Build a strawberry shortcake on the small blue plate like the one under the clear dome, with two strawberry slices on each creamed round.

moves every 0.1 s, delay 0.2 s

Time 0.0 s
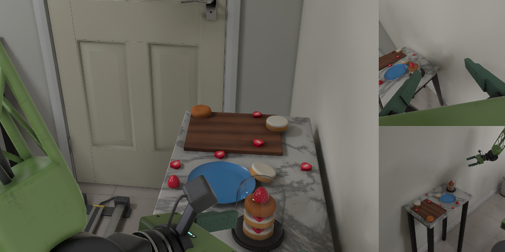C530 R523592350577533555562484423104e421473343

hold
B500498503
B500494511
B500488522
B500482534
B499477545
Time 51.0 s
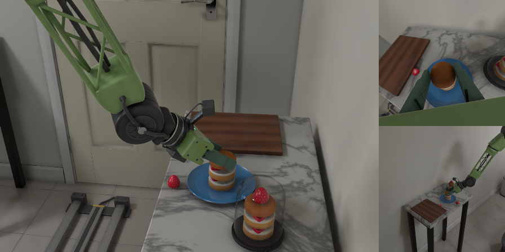C530 R519630448570563534543500410053e427492390

hold
hold
R499495499
R496489499
R488483498500501500500
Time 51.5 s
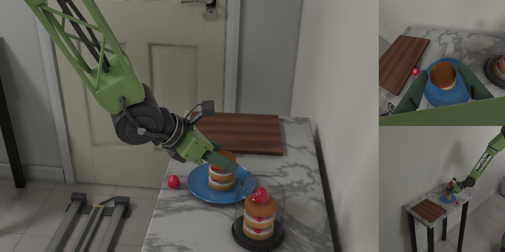C530 R519630448570563534543500410068e427492390

R480482499500502500473
R470489499500505501500
R462501500500506501500
R461513502499507501500
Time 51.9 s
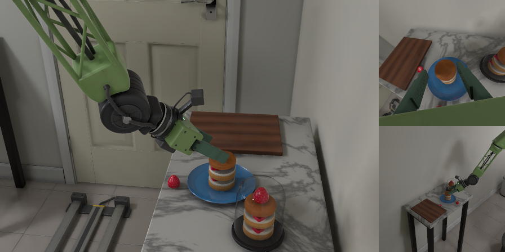C530 R512623447571563532541500409060e421487387

R465520502499507501500
R474524502500506501500
R482521501500504500500
R490517500500503500500
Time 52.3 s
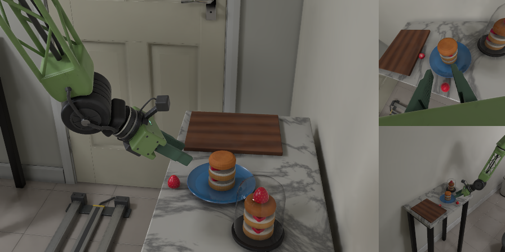C530 R497630447573564525532500405041e413486393

R496513501
R499507500
hold
hold
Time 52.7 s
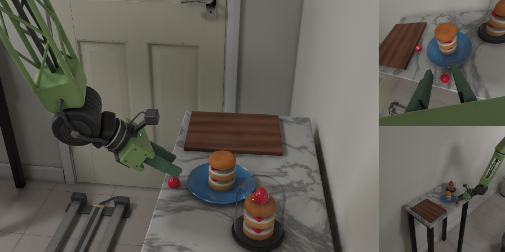C530 R493636447574564522529500404041e414490399

hold
R501505501
R502511501500501500500
R503518501499503500500
R502521500499504500500
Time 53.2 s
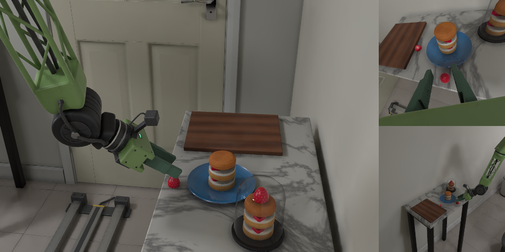C530 R493637447574564522529501404041e415490400

R502518500500503500500
R501513500
R500506500500501500500
R500502500
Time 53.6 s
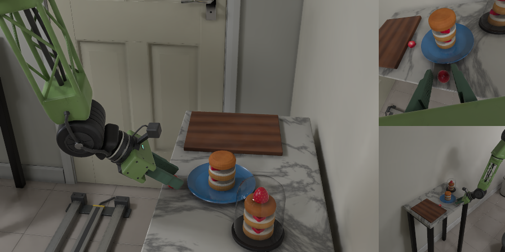C530 R494645447574564519524500403041e419496406

hold
R500500500500500500485
R500500500
hold
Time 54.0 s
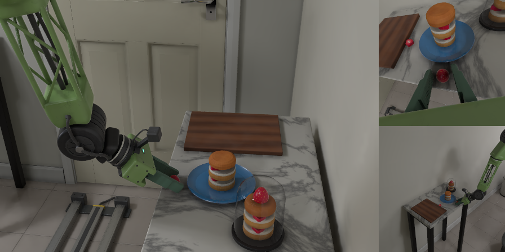C530 R494646447575564518523500403041e420497407

hold
hold
hold
R501493500
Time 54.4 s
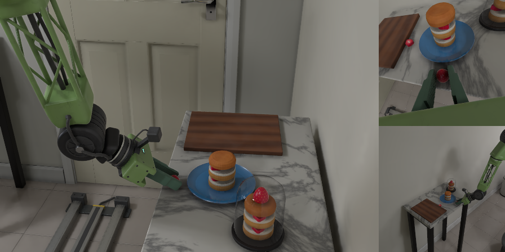C530 R494646447575564518524500403026e420497407

R502485500
R507474499500499500500
R513467500500498501500
R522462500500497501500
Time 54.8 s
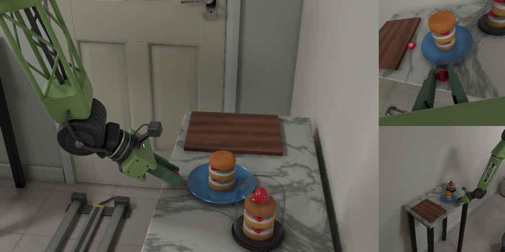C530 R495642447575564518524500403026e418495405

R528460500500496500500
R534462499500496500500
R536467499500496500500
R535479500500496500500
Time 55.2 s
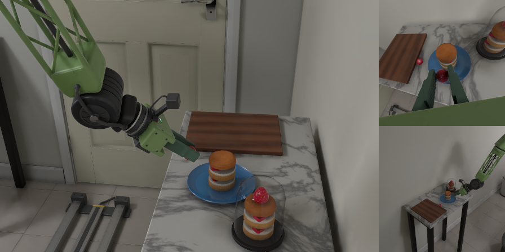C530 R505626448573565521528500404026e415487394

R530492500500497499500
R519503500501498499500
R509509500
R502507500
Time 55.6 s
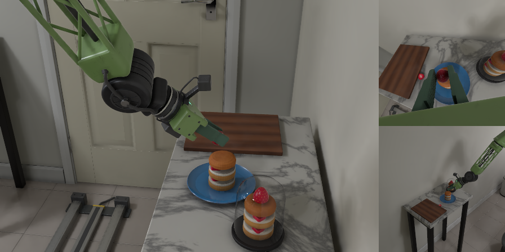C530 R519619448572565525533500406026e418486387

hold
hold
hold
R500506500
R501510500
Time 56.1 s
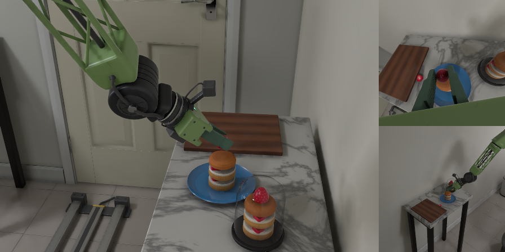C530 R520621448572564526533500406026e421487388

R501512501
R500510500
R500507500
R500504500499500500512
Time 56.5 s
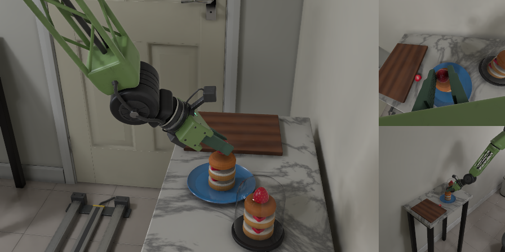C530 R520624448572564526533500406026e423489389

hold
hold
hold
hold
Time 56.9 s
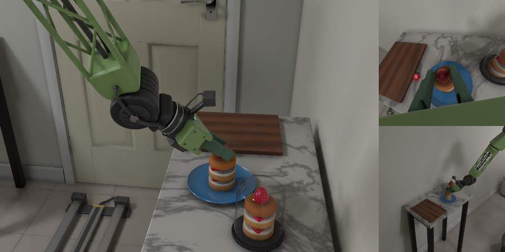C530 R520626448572564525533499406038e424490390

hold
R497494499
R493486498
R486475495
R479468493500500500532
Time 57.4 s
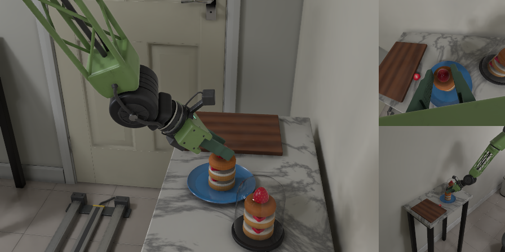C530 R519625448572564525533500406038e423490390

R472463491
R469462490
R470466490
R474472492
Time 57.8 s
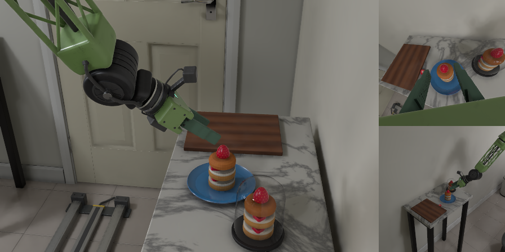C530 R509611444572564525533500406059e411481383

R482481495
R488488496
R495494498
hold
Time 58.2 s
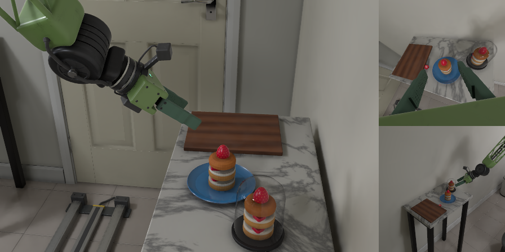C530 R500600441572564525533500406070e398472374

hold
hold
hold
hold
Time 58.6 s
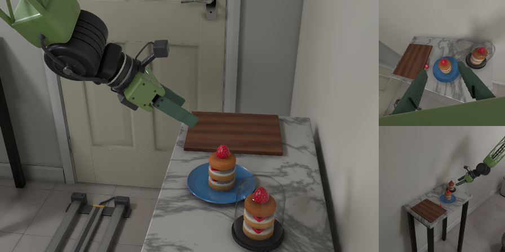C530 R499599440572564525533500406070e397471373

hold
hold
hold
hold
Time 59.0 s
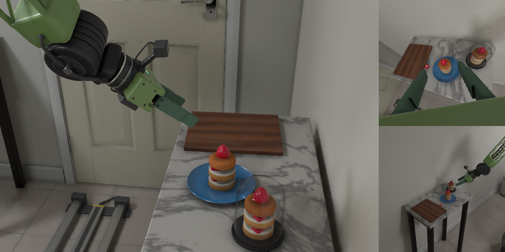C530 R499599440572564525533500406070e397471373

hold
hold
hold
hold
